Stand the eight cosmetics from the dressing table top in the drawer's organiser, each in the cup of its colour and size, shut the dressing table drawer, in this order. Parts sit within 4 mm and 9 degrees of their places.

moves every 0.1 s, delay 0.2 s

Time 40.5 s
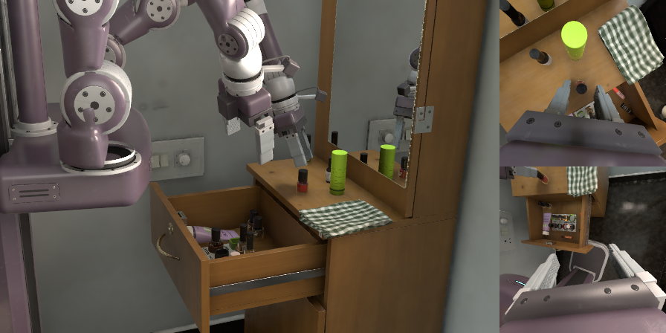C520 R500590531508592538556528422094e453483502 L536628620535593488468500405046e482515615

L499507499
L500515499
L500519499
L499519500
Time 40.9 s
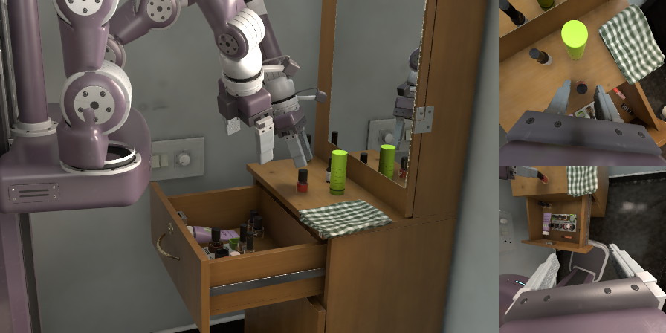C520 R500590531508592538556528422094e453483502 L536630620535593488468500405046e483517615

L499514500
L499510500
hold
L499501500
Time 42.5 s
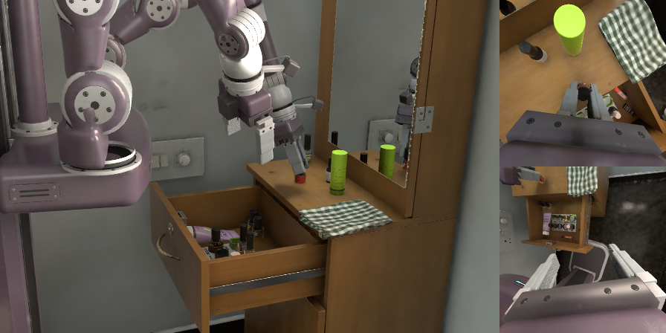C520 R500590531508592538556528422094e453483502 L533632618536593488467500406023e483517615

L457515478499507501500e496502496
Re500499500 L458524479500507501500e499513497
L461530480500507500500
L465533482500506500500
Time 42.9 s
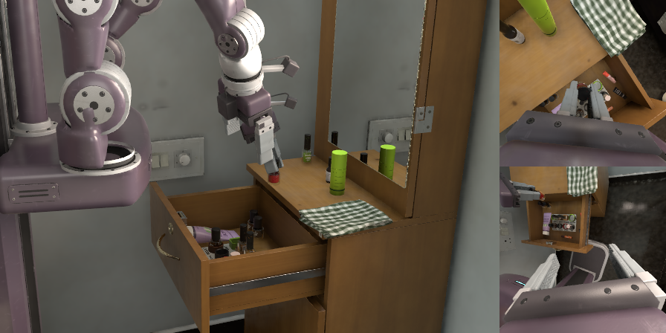C520 R500590531508592538556528422094e453483502 L516632609534593484457500410023e477512612

L468536484500506500500
L472538486500506500500
L476541488500504500500
L480542491500503500500
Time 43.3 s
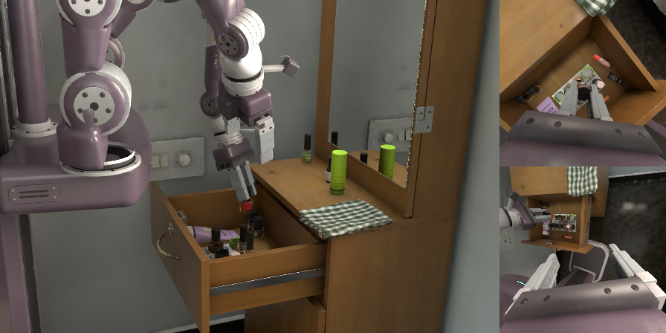C520 R500590531508592538556528422094e453483502 L500647601532593481449500414023e478525611

L487538494
L492532497
L496521499
L498512499
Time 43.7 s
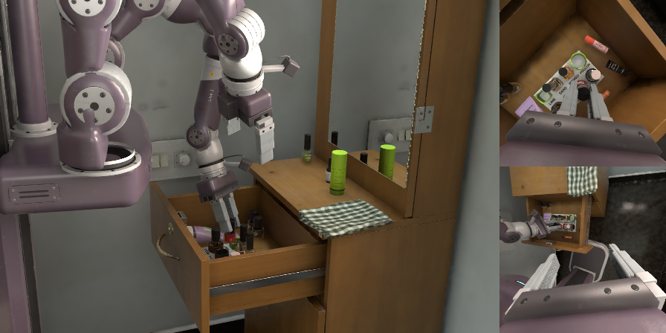C520 R500590531508592538556528422094e453483502 L492665597531593479445500417023e482543611

L499506499
L499502500
L500500500
hold
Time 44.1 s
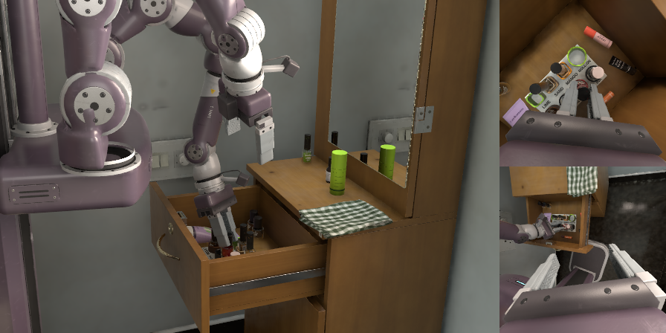C520 R500590531508592538556528422094e453483502 L491673596531593479445500417023e483551611

hold
hold
L500501501
L501504502
L500506501
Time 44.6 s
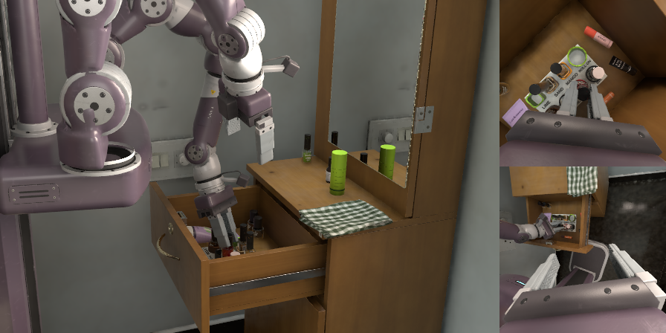C520 R500590531508592538556528422094e453483502 L491673596531593479445500417023e483551611

L499507500
L499509500
L499510500
L499508500
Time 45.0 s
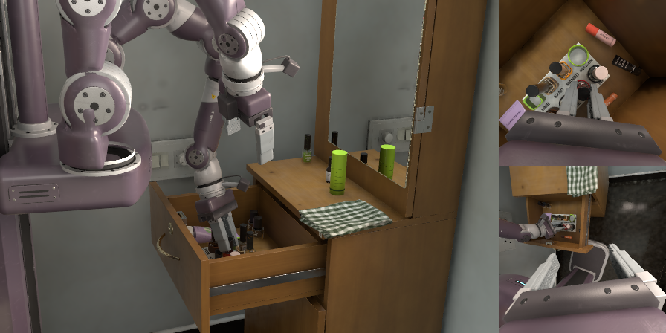C520 R500590531508592538556528422094e453483502 L492676597531593479445500417023e483554612

L499504500500500500512
L500502500
L500500500
hold
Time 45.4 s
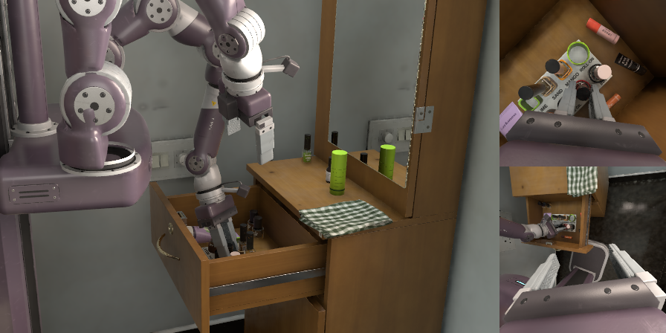C520 R500590531508592538556528422094e453483502 L492680597531593479445500417035e483558612

L499497499
L499488499
L500477500
L502464501
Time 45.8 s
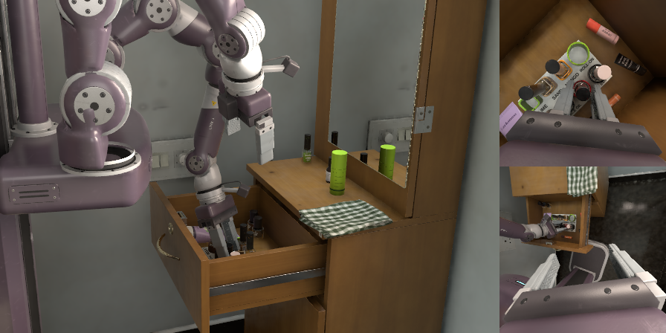C520 R500590531508592538556528422094e453483502 L492679597531593479445500417035e483558612

L506453502500500500525
L511450503500499500500
L517451505
L522453507499498500500
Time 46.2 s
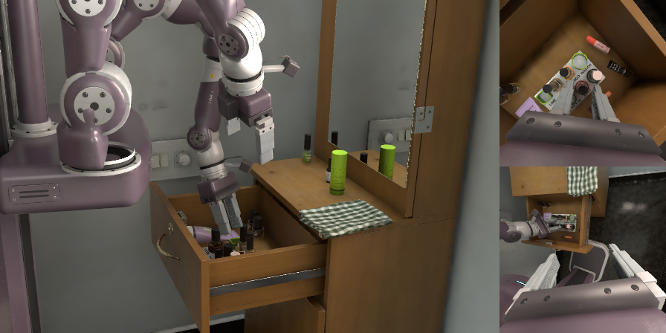C520 R500590531508592538556528422094e453483502 L494661597531593480445500416052e481542611

L526454509499496499500
L528457510500496499500
L530457510500497500500
L531458510499497500500
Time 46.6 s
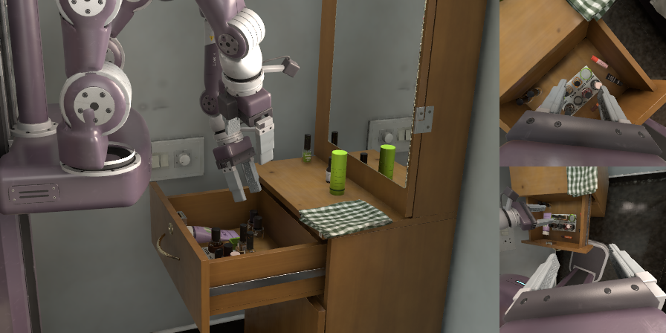C520 R500590531508592538556528422094e453483502 L504641601533592481449500414060e476521610

L533459511499496499500
L536462512500496499500
L539466514500496499500
L544472515500495499500
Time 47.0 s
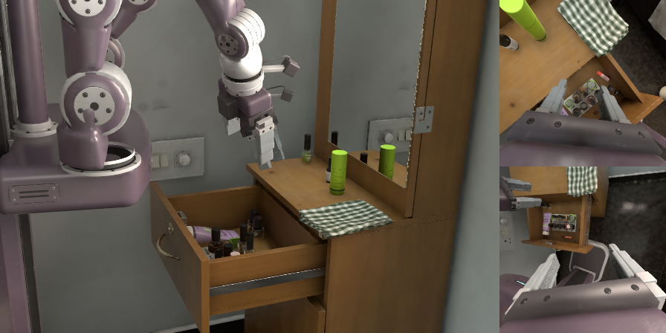C520 R500590531508592538556528422094e453483502 L518623605535592482454500411060e474507609

L547479516500494499500
L548488517499494498500
L549494517499494498500
L543501515500494499500
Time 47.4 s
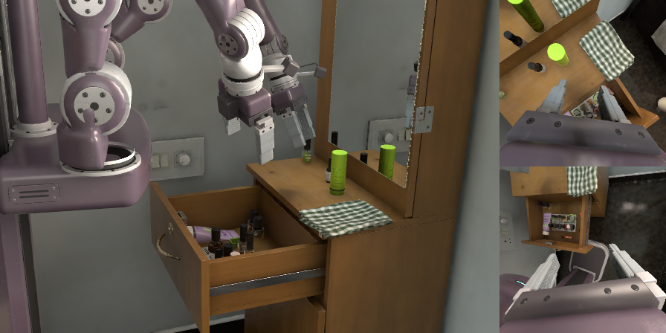C520 R500590531508592538556528422094e453483502 L538612612537591484460500408060e475504609

L536506512500495498500
L523509508500497498500
L511508503
L504506501
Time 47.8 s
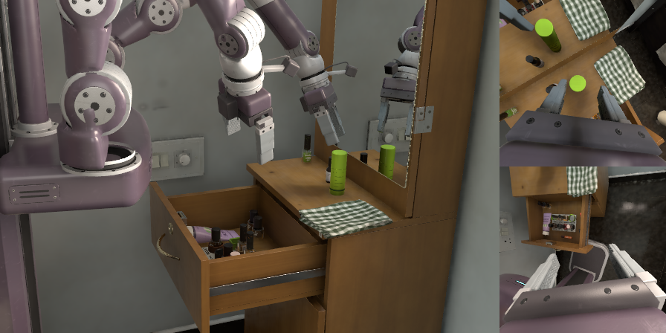C520 R500590531508592538556528422094e453483502 L555614619539591486467500405060e482514611

L501503500
hold
hold
L501508500
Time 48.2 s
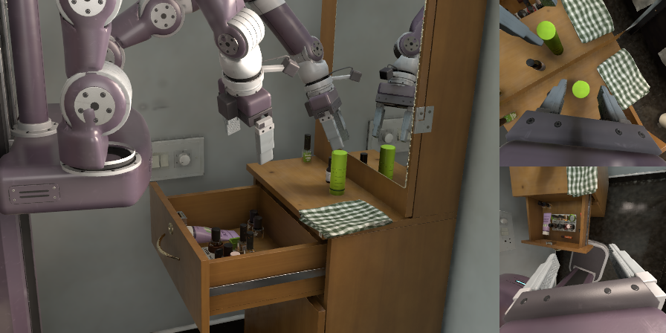C520 R500590531508592538556528422094e453483502 L557616619540591486468500405060e485518612

L501517500
L501521500
L500520500
L499516500
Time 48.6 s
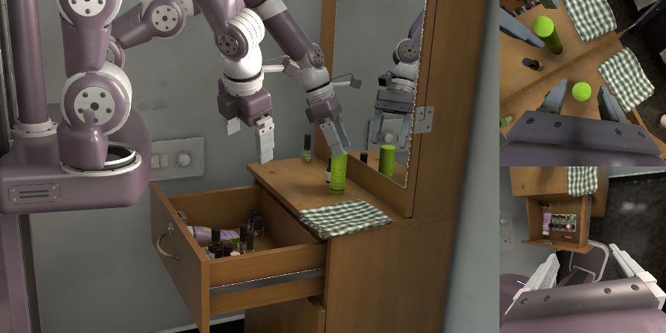C520 R500590531508592538556528422094e453483502 L558621619540591486468500405060e487521613

L499511500
L499506500
L499501500
hold
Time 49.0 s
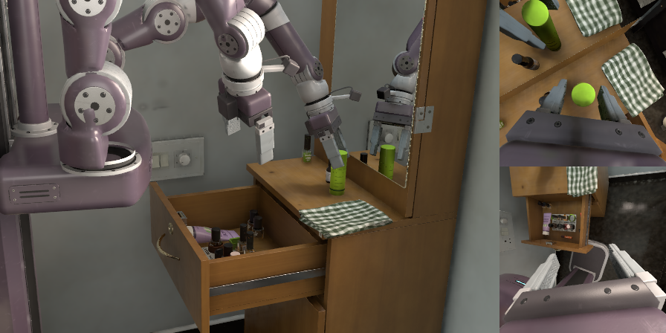C520 R500590531508592538556528422094e453483502 L558628619540591486468500405060e489526613

L499498500500500500460
L499499500500500500460
L499499500500500500460
L499500499500500500490
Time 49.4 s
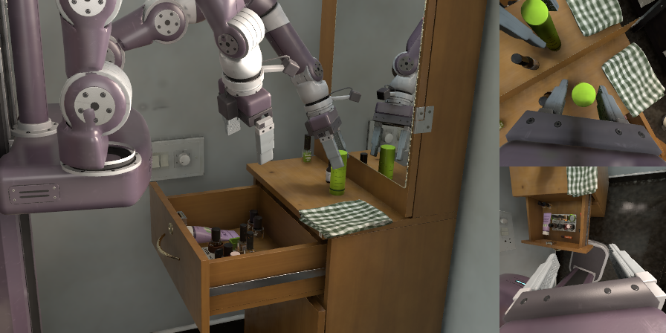C520 R500590531508592538556528422094e453483502 L558628620540591486468500405040e489526614

L499498499500500500490
L498489499500500500490
L495477497
L484469491
L472468484
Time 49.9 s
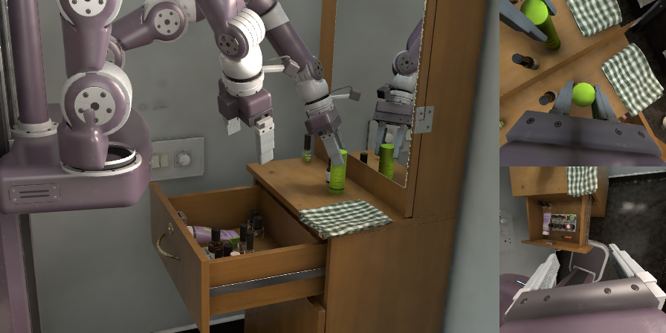C520 R500591531508592538556528422094e453483502 L558626619540591486468500405037e489525613

L462480477500502500500
L456495474500504501500
L453504473499503501500
L452508472499503501500
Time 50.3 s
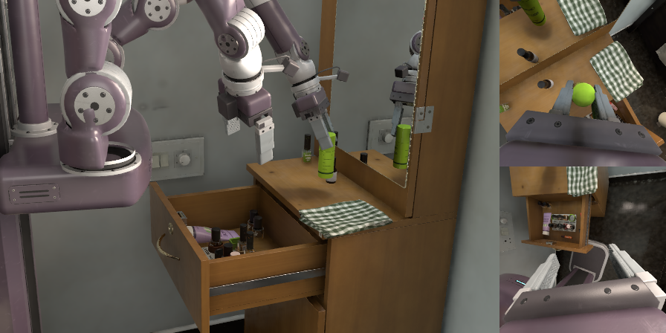C520 R500590531508592538556528422094e453483502 L547615613541590486467501406037e480511609

L451510472500503501500e489489488
L451512473500503500500e492493488
Re499500500 L454520475500503500500e496505490
Re500499500 L460529478e502517490
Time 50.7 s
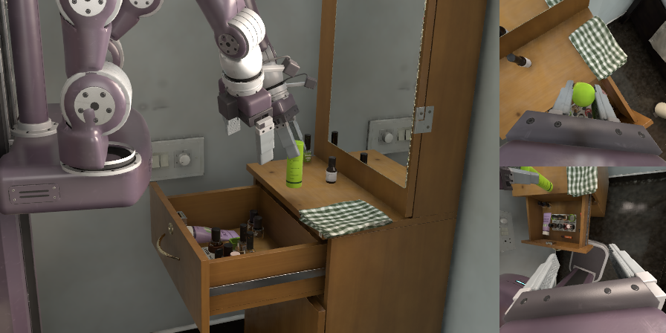C520 R500590531507592538556528422094e453483502 L527618601540590484463500407037e474504604

Re501498500 L471539485500501501500e513530494
Re501498500 L482547492e522541498
L491551496
L497551499
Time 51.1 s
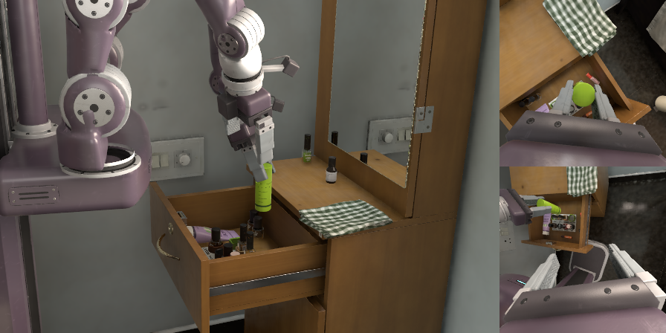C520 R500590530508592538556528422094e453483502 L511631592539591483460500408037e475511600

L499544500
L499537500
L499525500
L499514500
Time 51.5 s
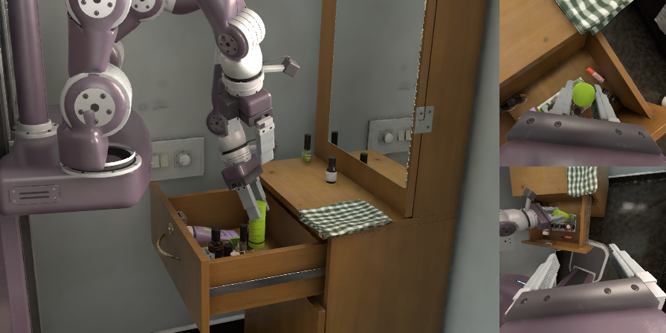C520 R500590531508592538556528422094e453483502 L509653591538591483460500408037e486532600

L499507500
L500503500
hold
hold
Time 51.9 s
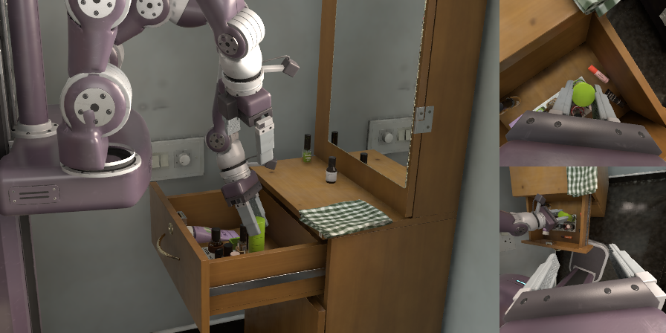C520 R500590531508592538556528422094e453483502 L509661591539591483460500408037e488540601

hold
L500501500
L501504500
L501506500
L500508500
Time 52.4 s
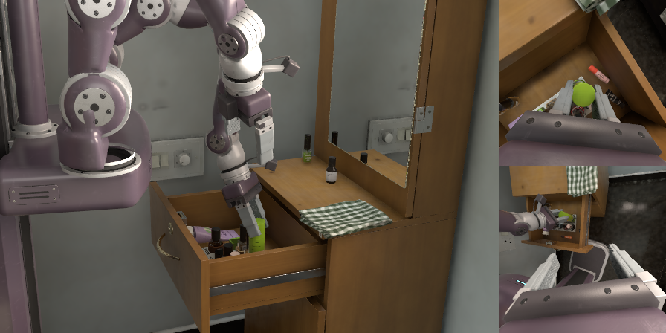C520 R500590531508592538556528422094e453483502 L509662591539591483460500408037e488541601

L499510500
L499510500
L499507500
L500504500500500499512
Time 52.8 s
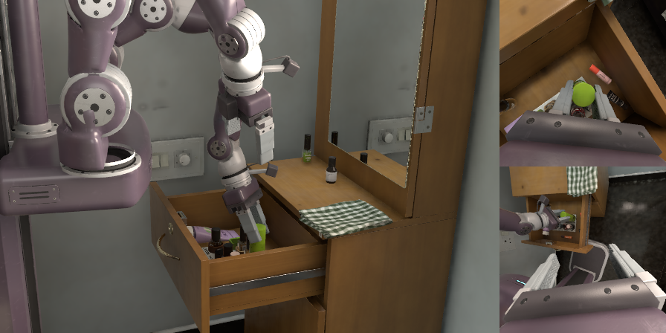C520 R500590531508592538556528422094e453483502 L509666591539591483460500408037e489545601

L499502500
hold
hold
L499497500
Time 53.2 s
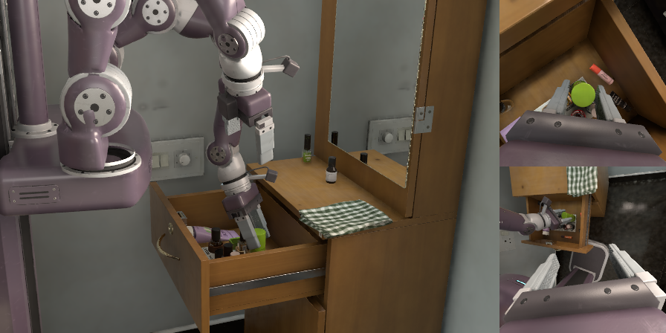C520 R500590531508592538556528422094e453483502 L509669591539590483460500408049e490548601

L500489500
L500478500
L501466501
L503456503
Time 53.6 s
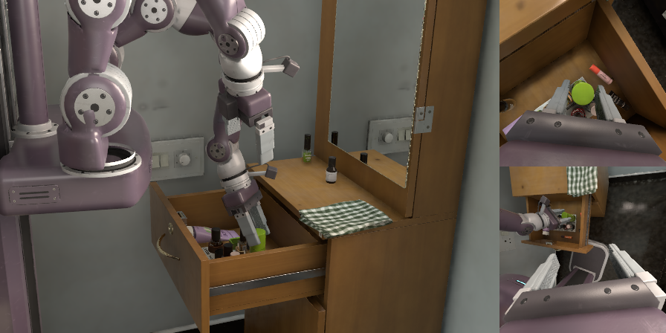C520 R500590531508592538556528422094e453483502 L509665591539590483460500408049e489546601

L508454509
L515457515500499501493
L522464523500494500500
L528471529500488499500
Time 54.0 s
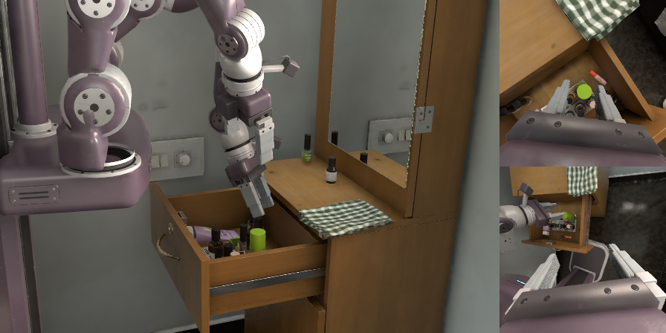C520 R500590530508592538556528422094e453483502 L512647593539590483461500408045e484529602

L532478532500487499500
L534482534500488499500
L534484535500488499500
L534483535500488498500
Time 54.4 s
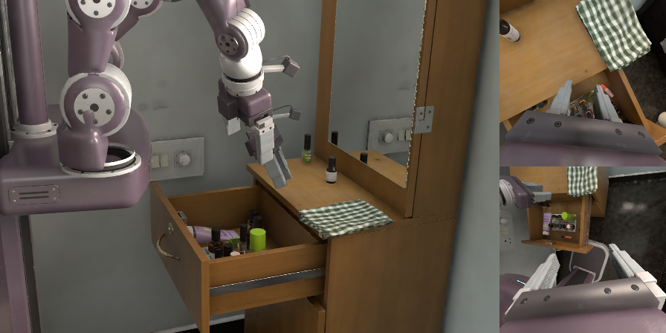C520 R500590531508592538556528422094e453483502 L525635606542590489476500403042e480518607

L533483535500489498500
L533483535501489499500
L531486532501488499500
L529488529500487498500
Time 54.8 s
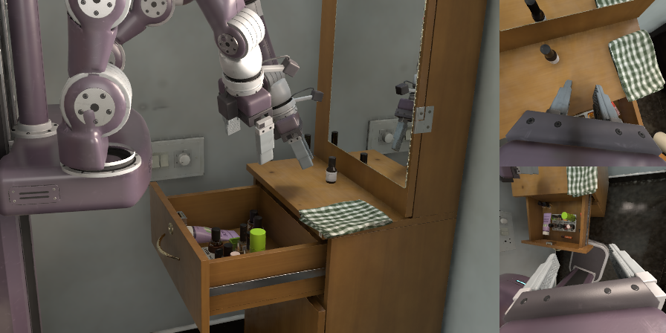C520 R500590531508592538556528422094e453483502 L540629622545589496493500400042e482517613

L526490526500489498500
L523493523500493499500
L516499516
L508505509
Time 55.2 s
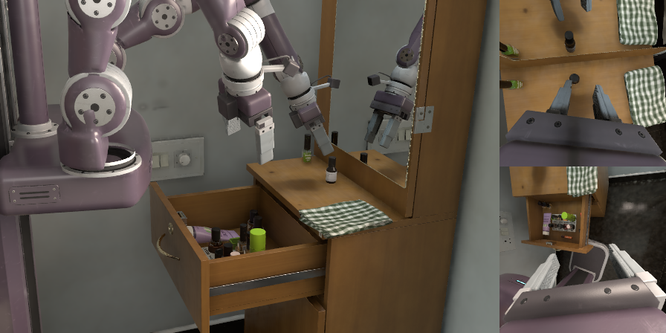C520 R500590531508592538556528422094e453483502 L552624635547588504509500400042e484519616

L504505504
L502502501
hold
L499500499
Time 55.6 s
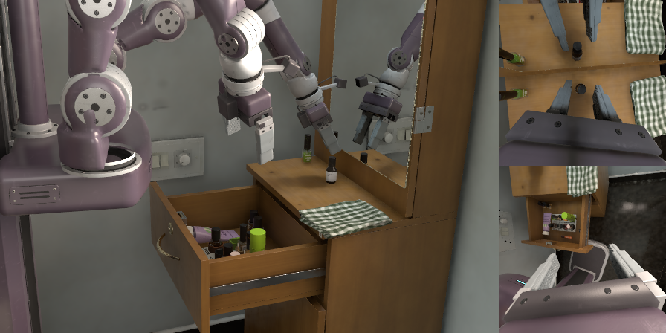C520 R500590531508592538556528422094e453483502 L556626639547588505511500401042e486524619

hold
hold
L500507499
L500515499
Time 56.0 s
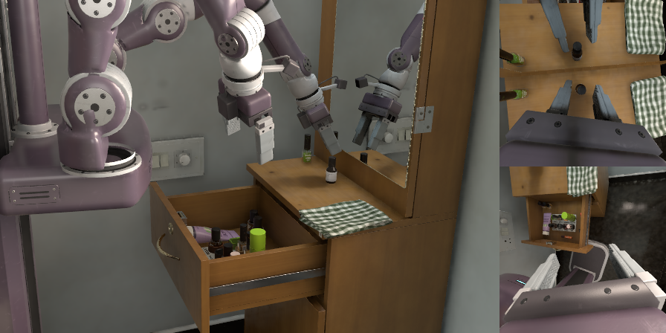C520 R500590531508592538556528422094e453483502 L556626639547588505511500401042e486524619

L500519499
L500518499
L500515499
L499510500
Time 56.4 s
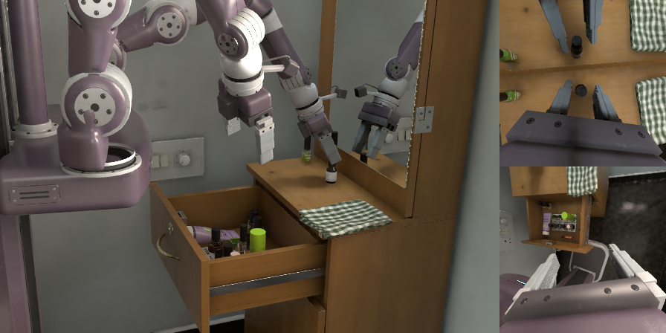C520 R500590531508592538556528422094e453483502 L556633639546588505511500401042e488528619

L499504500
hold
hold
L499499499501499500460
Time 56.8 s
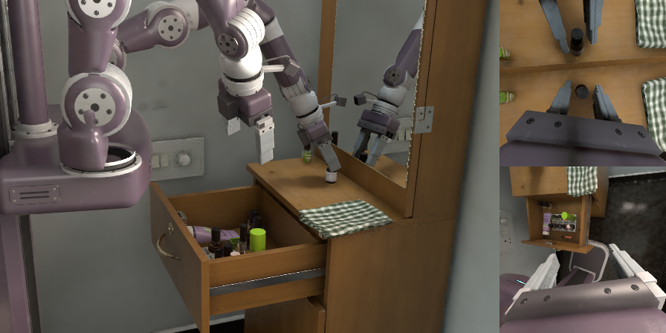C520 R500590531508592538556528422094e453483502 L557637639547588505511500401042e489532620

hold
L499499500500500500500
hold
L498497500
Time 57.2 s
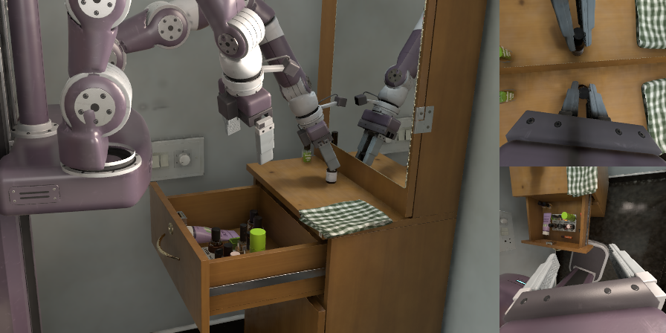C520 R500590531508592538556528422094e453483502 L557637639546588506511500401019e490532620

L496488499
L493479497500501500500
L482475491500504500500
L469477485500507500500
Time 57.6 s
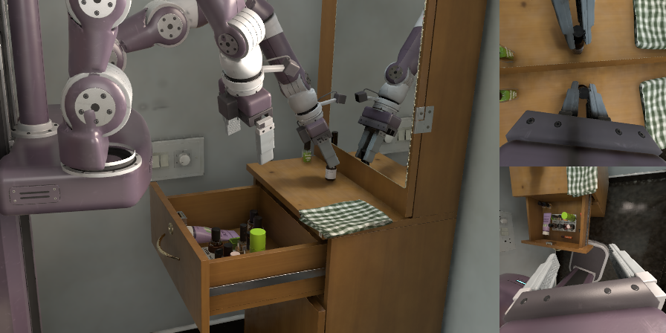C520 R500590531508592538556528422094e453483502 L556634638547588505511500401019e489530619

L461486482499511500500
L456494480499514500500
Re501501500 L453500479500515500500e487483503
L450504477500515501500
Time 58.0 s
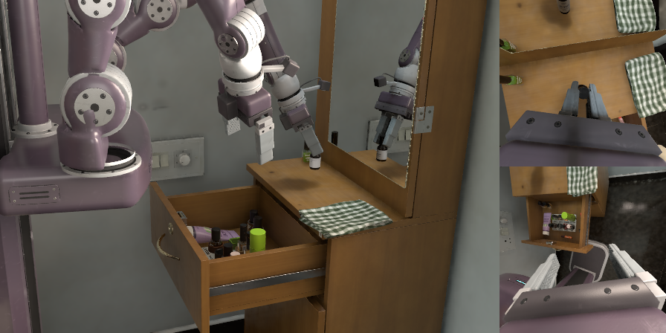C520 R500590531508592538556528422094e453483502 L543626632547588499498500400019e482518618

L448507476500515501500
L448509476499515500500
L448511476499515500500
Re500501500 L449513477500515500500e499505511
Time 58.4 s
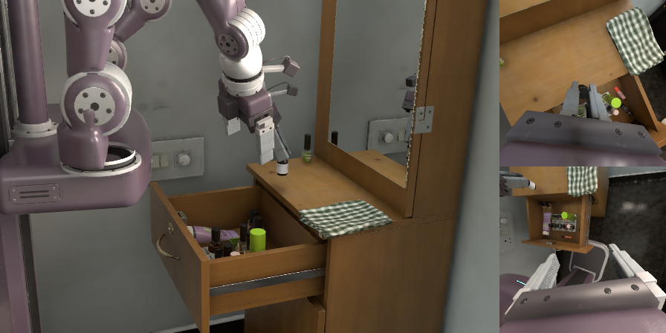C520 R500590531507592538556528422094e453483502 L521628623546588489476501403019e476511619

L451517477500515500500
L454522478499515501500
L460531481499513501500
L467539486500509500500
